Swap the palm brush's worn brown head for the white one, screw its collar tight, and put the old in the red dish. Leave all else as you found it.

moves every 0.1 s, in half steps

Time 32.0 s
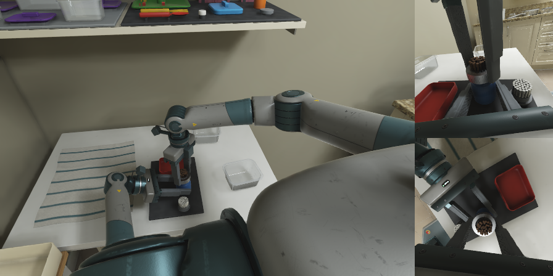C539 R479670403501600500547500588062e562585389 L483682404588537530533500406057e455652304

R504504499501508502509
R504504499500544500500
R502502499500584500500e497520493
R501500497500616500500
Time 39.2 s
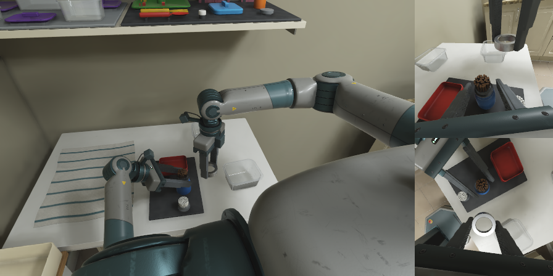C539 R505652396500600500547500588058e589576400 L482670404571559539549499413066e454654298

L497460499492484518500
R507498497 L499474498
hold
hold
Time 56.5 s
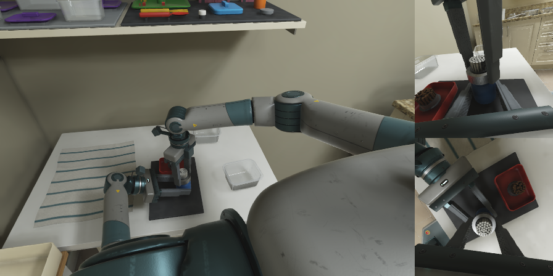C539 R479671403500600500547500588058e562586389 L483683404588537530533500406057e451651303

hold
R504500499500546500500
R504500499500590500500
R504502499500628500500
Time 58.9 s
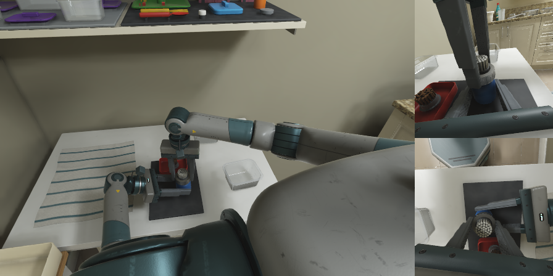C539 R479671403500600501401500514058e562606381 L483683404588537531533500406057e451651303

R504500499500644500500 L501498497
R503500497500644500500
R503500497500640500500
R504500499500620500500
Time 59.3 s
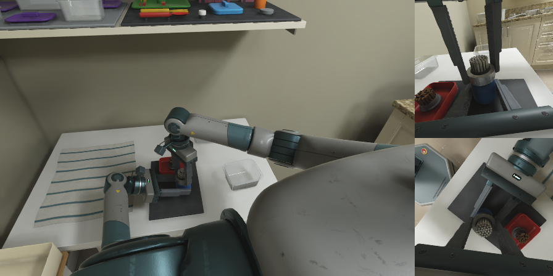C539 R479672403500600501442500581058e561610378 L483683404588537531533500406057e451651303

R504500499498594501510
R504500499498558501509
hold
R501498497500510500500
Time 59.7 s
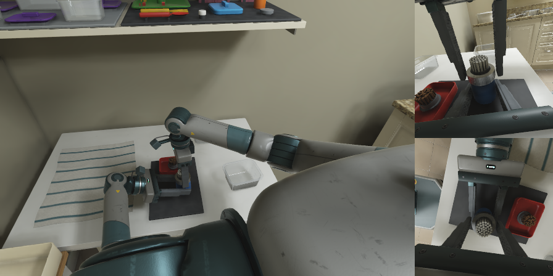C539 R480672403500600500472500596067e560613375 L483683404588537531533500406057e451651303

R501498497500496500500
R501498497500458500500
R501498497500414500500e502484512
R502496499502382499500
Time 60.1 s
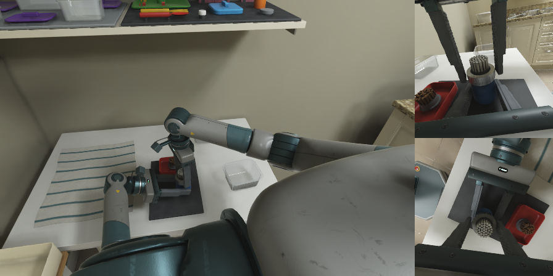C539 R480672403501600500447501585067e560612376 L483683404588537531533500406057e451651303

R502496499501370502500
R502496499500366500500
R504498499500366500500
R504498499500364500500
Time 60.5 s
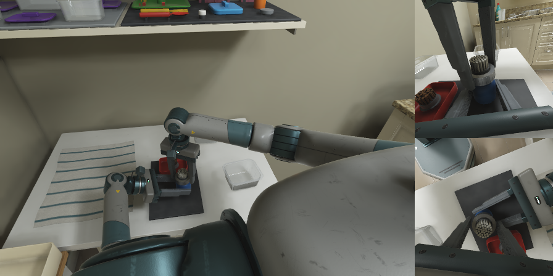C539 R480672403501600500403501525067e561607380 L483683404588537531533500406057e451651302

R502498499501364502500
R502496499498364501500
R502496499500366500500
R504496499500366500500e500478511
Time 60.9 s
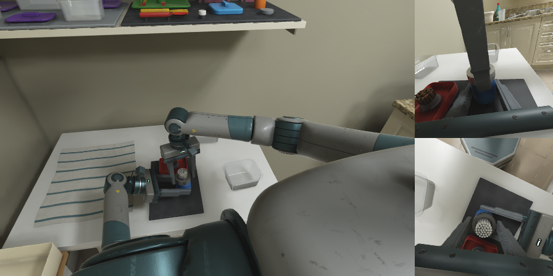C539 R479672403501600501413501450067e562602383 L483683404588537531533500406057e451651302

R504498499500366500500
R503498497498364501500
R501498497498364501500
R501496497498364501500
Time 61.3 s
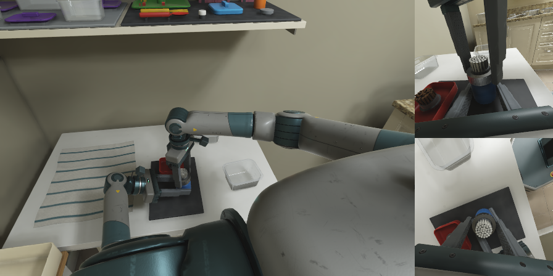C539 R480672403500600500473500404067e563598385 L483683404588537531533500406057e451651302

R501496497501366502500
R502496499501366502500
R502496499500364500500
R504498499500364500500
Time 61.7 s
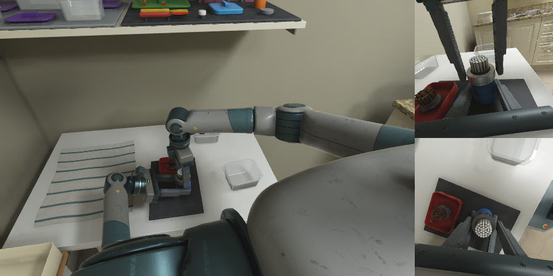C539 R480672403500600500548500412067e563594387 L483683404588537531533500406057e451651302

R501498497500368500500
R503498497500392500500e496492501
R501496497500420500500
R502498499500452500500
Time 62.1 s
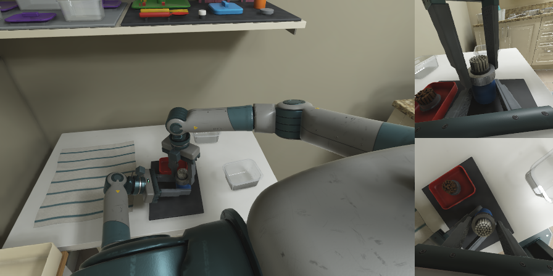C539 R480672403500600500589500454067e563592388 L483683404588537531533500406057e451651302

R502498499
hold
R503496497500498500460
R503496497500500500460
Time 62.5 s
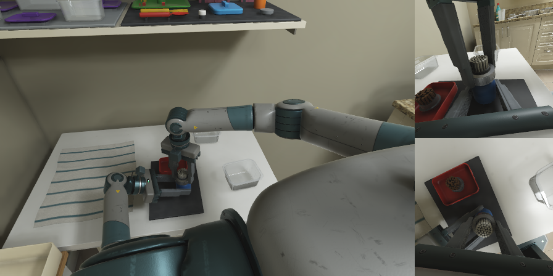C539 R479672403500600500592500460058e563591388 L483683404588537531533500406057e451651302

R503498497500500500460
R504498499500502500490 L502498499
R504498499500508500490
R504498499500542500490
R504498499500584500500
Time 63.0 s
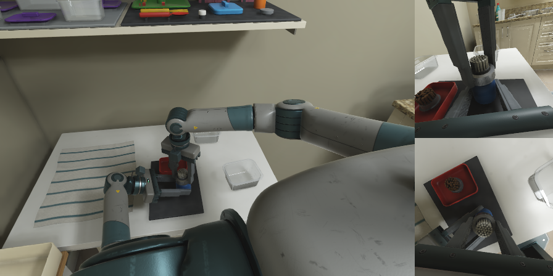C539 R479672403500600500589500454058e563592388 L483683404588537531533500406057e451651302

R502498499500616500500
R502498499500628500500
R502498499500632500500 L502498499501500502500
R502498499500634500500
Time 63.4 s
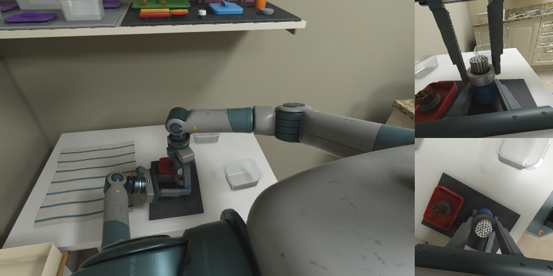C539 R479672403500600500549500413058e563594387 L483683404588537530533500406057e451651303

R502498499500634500500e497526486
R502498499500634500500
R503498497500634500500
R503498497500634500500
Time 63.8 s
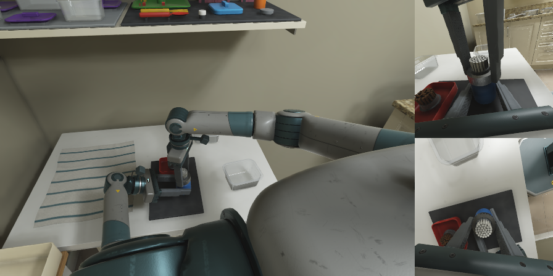C539 R479672403500600500466500406058e563598385 L483683404588537530533500406057e451651303

R504498499500634500500
R502498499500634500500
R502498499500634500500
R502498499500634500500e490530480
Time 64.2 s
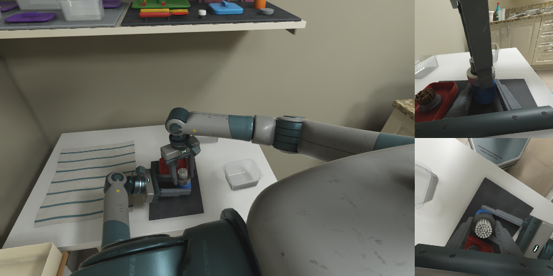C539 R479672403500600500410500456058e563602383 L483683404588537531533500406057e451651303

R504498499500634500500
R504498499500634500500
R504498499500632500500
R502498499499632498500
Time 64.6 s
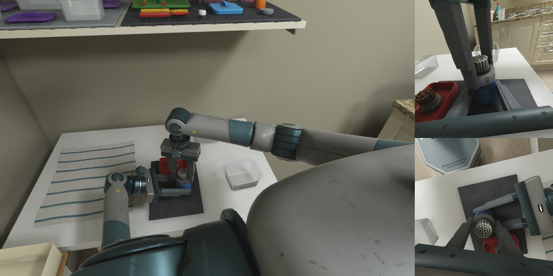C539 R480672403500600500405500530058e562607380 L483683404588537531533500406057e451651303

R502498499499634498500
R502498499499630498500
R504498499500614500500
R504498499500590500500e488520479
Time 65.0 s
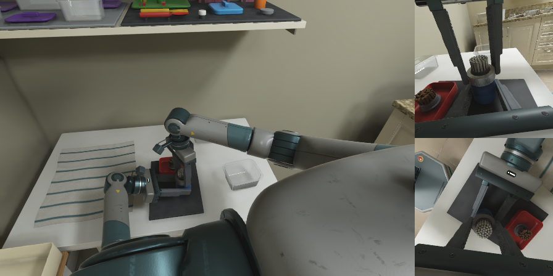C539 R479672403500600500449500586058e560611377 L483683404588537530533500406057e451651303

R504498499500558500500
hold
hold
hold
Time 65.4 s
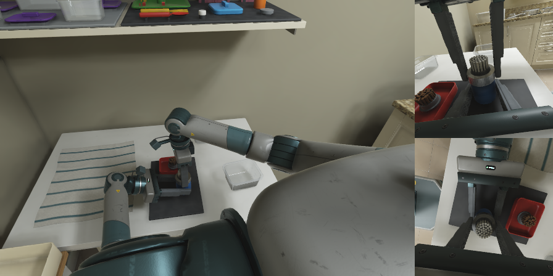C539 R479672403500600500472500596058e560613375 L483683404588537531533500406057e451651303

hold
R504498499499500498510
R504498499499500498509
R501496497500492500500
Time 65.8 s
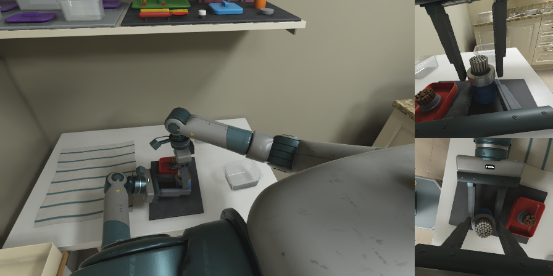C539 R480672403500600500472500596068e560613375 L483683404588537531533500406057e451651303

R501498497500458500500
R501498497500418500500
R502498499500386500500
R502496499501372502500
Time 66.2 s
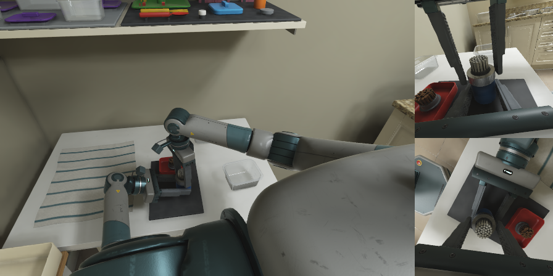C539 R479672403501600500440501580067e560610377 L483683404588537531533500406057e451651303

R504496499501368502500
R504498499501368502500
R504498499500368500500
R501498497500368500500e501476515
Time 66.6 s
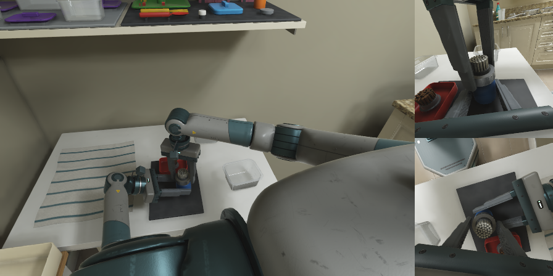C539 R480672403500600501402500517067e562606381 L483683404588537531533500406057e451651303

R501496497500368500500
R501496497500368500500
R502496499500368500500
R502498499498368501500
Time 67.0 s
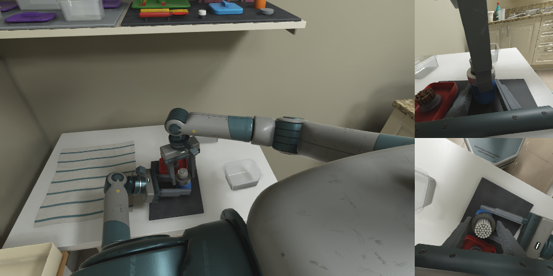C539 R479672403500600501416501445067e562601383 L483683404588537531533500406057e451651303

R504498499498368501500
R504498499498368501500
R504498499500366500500
R501498497500366500500
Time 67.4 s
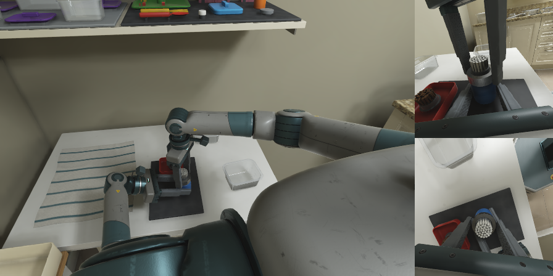C539 R480672403500600500468500405067e563597386 L483683404588537531533500406057e451651303

R501496497501368502500e496486506
R501496497501368502500
R503498497498368501500
R502498499500368500500
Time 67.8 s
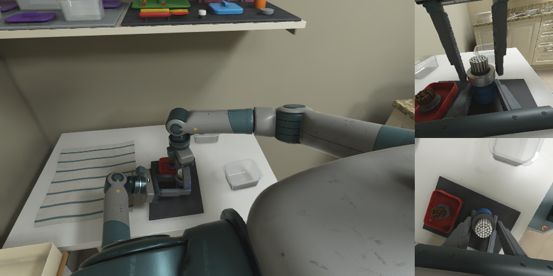C539 R480672403500600500550500413067e563594387 L483683404588537531533500406057e451651303

R502498499500368500500
R502498499500372500500
R501498497500392500500
R502496499500420500500
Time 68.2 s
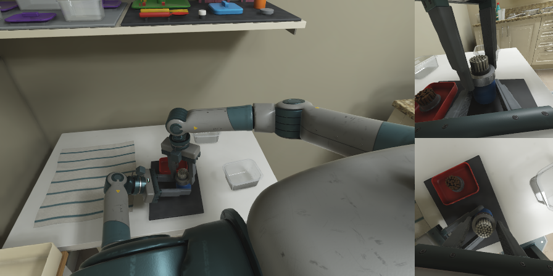C539 R479672403500600500595500468067e563591388 L483683404588537531533500406057e451651303

R503496497500452500500
hold
R504498499
R502498499500498500460
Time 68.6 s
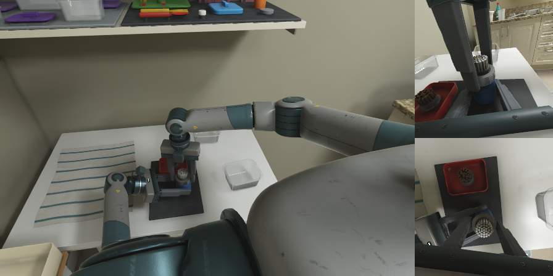C539 R480672403500600500599500489067e562590388 L483683404588537531533500406057e451651303

R502498499500500500460
R501498497500500500460
R501498497500500500490
R501498497500508500490
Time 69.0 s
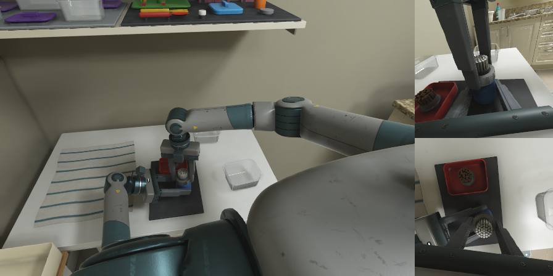C539 R480672403500600500599500489058e562590388 L483683404588537531533500406057e451651303

R502498499500542500490
R502498499500584500500
R502498499500614500500
R504498499500628500500e501524491
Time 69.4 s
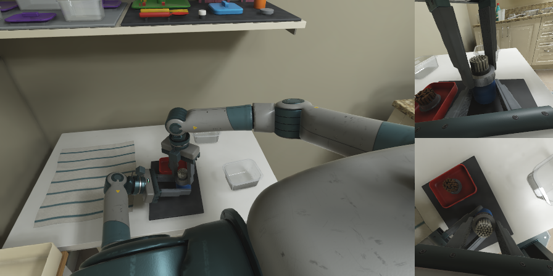C539 R479672403500600500584500446058e562591388 L483683404588537531533500406057e451651303

R504498499501632502500
R504498499500632500500
R502498499500632500500
R502498499500634500500
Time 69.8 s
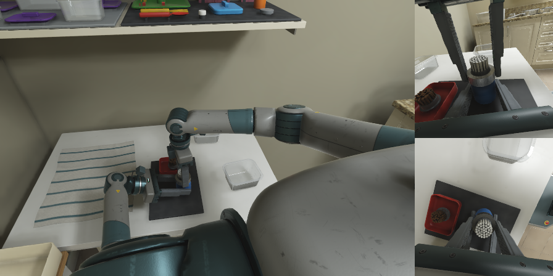C539 R479672403500600500525500403058e563595387 L483683404588537531533500406057e451651303

R502498499500634500500
R502498499500634500500
R504498499500632500500e497528486
R504498499500632500500
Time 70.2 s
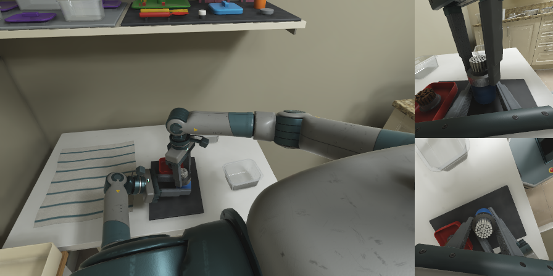C539 R479672403499600500451499413058e563598385 L483683404588537531533500406057e451651303

R504498499501632497500
R504498499501634497500
R502498499499634498500
R502498499500634500500
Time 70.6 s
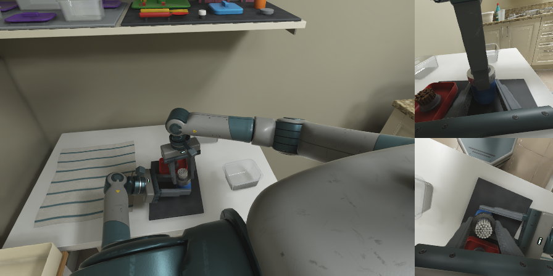C539 R479673403500600500404500470058e563603383 L483683404588537531533500406057e451651303

R504498499500632500500
R504498499501632497500e487528477
R504498499499622498500
R504498499499610498500
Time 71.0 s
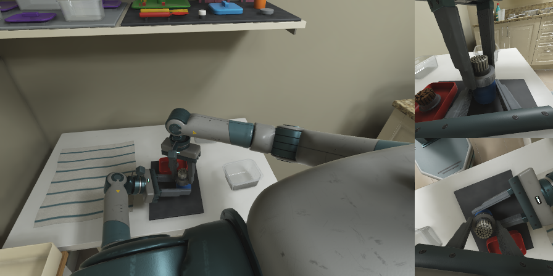C539 R480673403499600500409499542058e562607380 L483683404588537530533500406057e451651303

R504498499499594498500
R504498499499580498500
R504498499499566498500
R504498499499552498500
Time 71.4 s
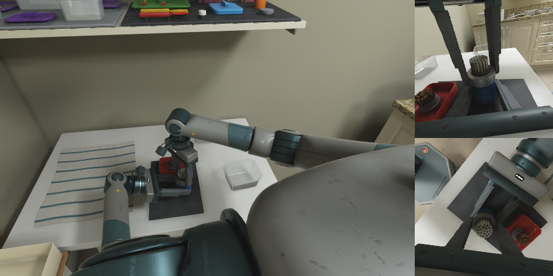C539 R480673403500600500435500576059e561610378 L483683404588537529532500405057e451651303

R501498497499536498500
hold
hold
hold
hold
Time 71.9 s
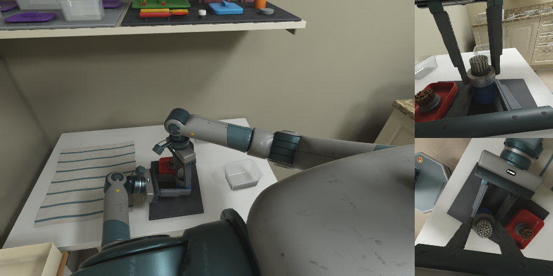C539 R480673403501600500444500583058e560611377 L483683404588537530532500405057e451651303

R502498499500520500500
R502498499500536500500
R502498499500538500500
hold
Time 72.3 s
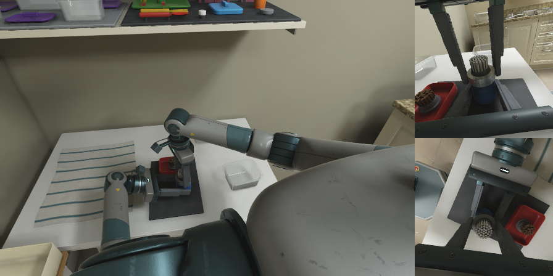C539 R480673403501600500456500590058e560612376 L483683404588537528531500405057e451651304

hold
hold
hold
R502498499500522500500
R502498499500536500500
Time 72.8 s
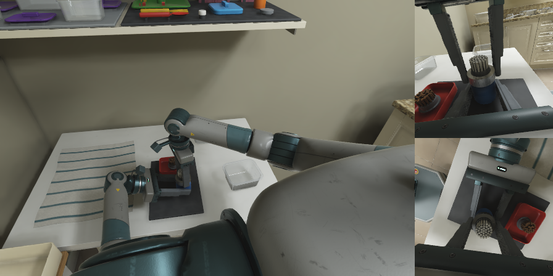C539 R480673403501600500459500591058e560612376 L483683404588537529531500405057e451651304

R501498497501534502500
R501498497501522502500
hold
R502498499
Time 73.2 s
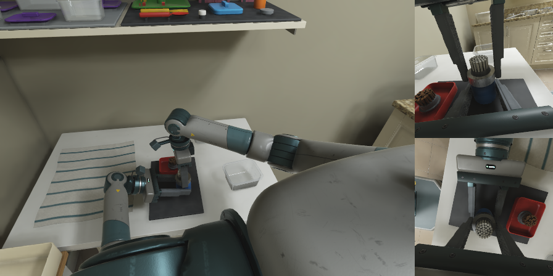C539 R480673403500600500473500596058e560613375 L483683404588537530532500405057e451651303

hold
hold
R502498499500502500516 L502498499500498500515
hold
hold
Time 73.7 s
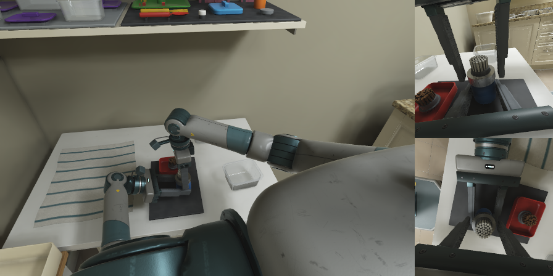C539 R480673403500600500474500596074e560613375 L483683404588537530532500405057e451651303

hold
hold
L502498499501500502500
hold
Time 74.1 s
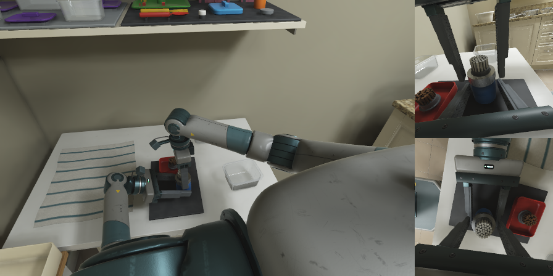C539 R480673403500600500474500597074e560613375 L483683404588537530533500406072e451651303

hold
R501486497 L492492495
R502468499 L477484490
R503442497 L452470482500500500503e475490497
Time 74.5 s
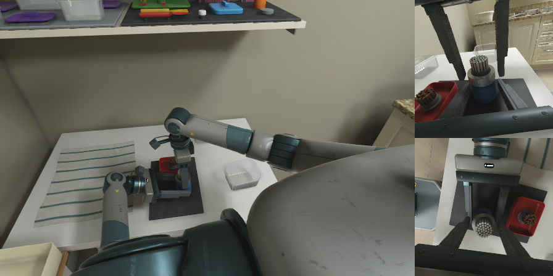C539 R480671403500600500474500597074e560612376 L482682404588537530533500405072e450651302

R507416495 L433454474e463486493
R521406483500500500514 L423438471500500500512e454482492
R542412465e536486527 L421422472e447478490
R560430450500500500514e554496529 L430416473500500500509e448478494
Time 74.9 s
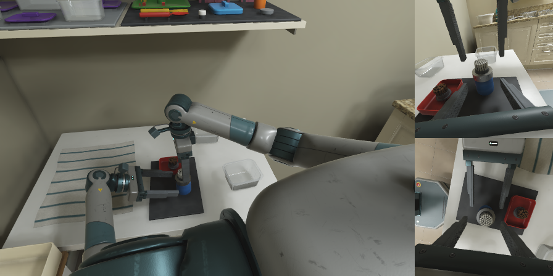C539 R482658401500600500474500597088e562609379 L470673399588537531533500406087e444649300

R566446447e562490534 L438420477
R557460453499498498504e553480533 L452434482500500500504
R546470463e540478528 L465448486
R531482473e526484518 L477466490
